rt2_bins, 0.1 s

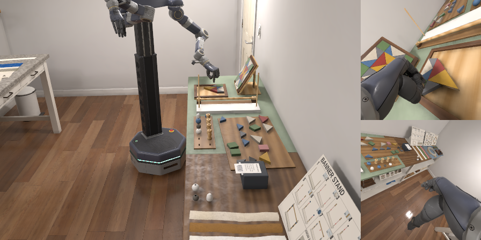R 545 -404 537, 3 0 -100, 100 -9 3, 96, tips 15 -12 123, 21 106 124, 4 106 125, -13 107 122, -28 104 102. L 507 288 67, 26 7 -96, -93 -25 -27, 0, tips 22 -45 82, 17 -47 124, 6 -43 77, -10 -40 69, -22 -38 63. Base. Camera 2574 -1067 1009, -79 40 -46, 47 88 -4

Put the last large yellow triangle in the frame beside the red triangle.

0 128 128 128 128 128 128 0 128 128 128 128 128 128 128 128 128 128 128 128 128 128 128 128 138 132 127 137 137 255 127 129 127 128 128 128 128 128 128 128 128 128 128 128 128 128 128 128
